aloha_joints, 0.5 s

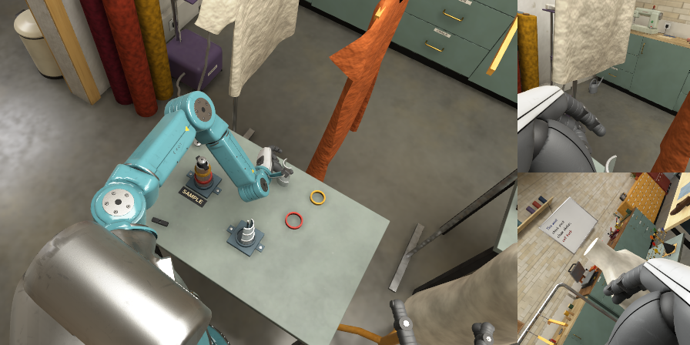R joints 97 44 -39 127 -123 81 -32, 427 -103 744, 46 89 0, 88 -46 -15, 96, tips 15 -12 123, 21 106 124, 4 106 125. L joints 83 56 -132 99 14 -76 -160, 491 477 149, 76 10 -64, 12 -99 0, 45, tips 15 -6 124, 15 -88 125, 6 -44 74. Torso joints 470. Base. Camera 149 -106 1247, 20 45 -87, 96 -27 8
[1.444, 0.986, -2.296, 1.721, 0.237, -1.326, -2.793, 0.47, 0.015, -0.006, 0.124, 0.015, -0.088, 0.125, 0.006, -0.044, 0.074, 1.690, 0.772, -0.689, 2.224, -2.154, 1.407, -0.556, 1.00, 0.015, -0.012, 0.123, 0.021, 0.106, 0.124, 0.004, 0.106, 0.125, 0.470, 0.000, 0.000, 0.000]

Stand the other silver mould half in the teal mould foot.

[1.358, 0.905, -2.284, 1.574, 0.235, -1.261, -2.746, 0.36, 0.015, -0.016, 0.124, 0.015, -0.077, 0.125, 0.006, -0.044, 0.074, 1.690, 0.771, -0.689, 2.225, -2.154, 1.407, -0.556, 1.00, 0.015, -0.012, 0.123, 0.021, 0.106, 0.124, 0.004, 0.106, 0.125, 0.470, 0.000, 0.000, 0.000]
